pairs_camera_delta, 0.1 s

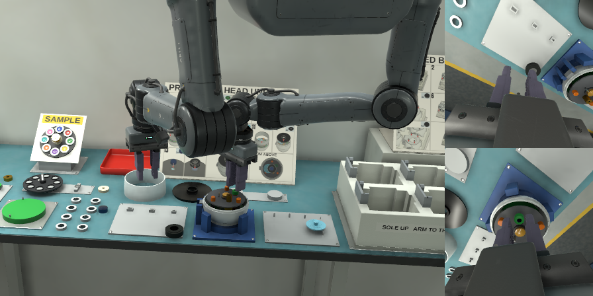R 35 93 1449, -5 91 40, 67 33 -67, 24. L -189 63 1393, -4 91 40, 93 -11 34, 27. Base. Camera 780, 4 -92 -40

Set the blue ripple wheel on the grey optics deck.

R: position x=+33 y=-8 z=-10 rotation rx=+0.2 ry=+0.3 rz=-0.8 grip=+3 | L: position x=+0 y=+0 z=+0 | base forward=+0 left=+0 turn_left=+0.0
